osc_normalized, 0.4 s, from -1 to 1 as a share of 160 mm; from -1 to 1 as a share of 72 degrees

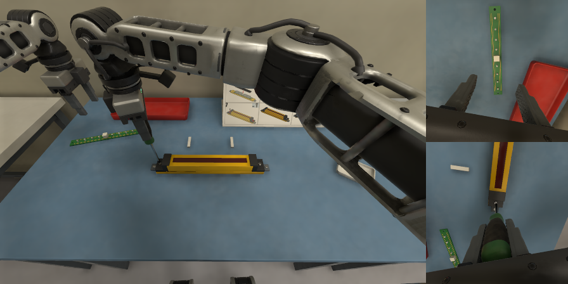R 418 155 177, 0 0 -100, -95 -31 0, 29. L 571 379 152, 0 0 -100, 100 -5 0, 63. Base. Head -2 49. Camera 118 -3 466, 66 -3 -75, -4 -100 0

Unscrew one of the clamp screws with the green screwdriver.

[0.011, 0.008, 0.002, 0.000, -0.005, -0.684, 0.65, 0.000, 0.000, 0.000, 0.000, 0.000, 0.000, -0.15, 0.000, 0.000, 0.000, 0.000, 0.000]
